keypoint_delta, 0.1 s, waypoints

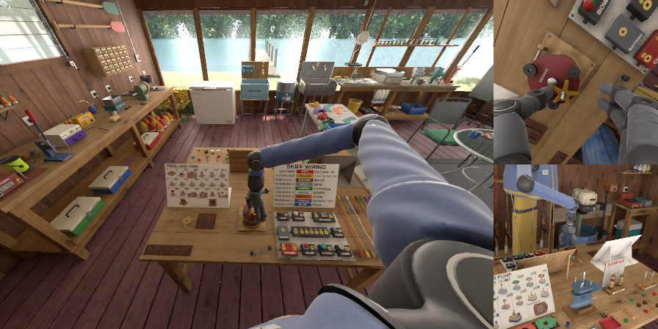R 42 799 543, 0 100 -1, 47 -1 -89, 80, tips 0 -53 176, 15 50 178, -15 50 178. Base. Camera 933, 0 63 77, 100 0 0

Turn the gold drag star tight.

R528501500497499504504500497t500499500i500500500m500500500 B500500500
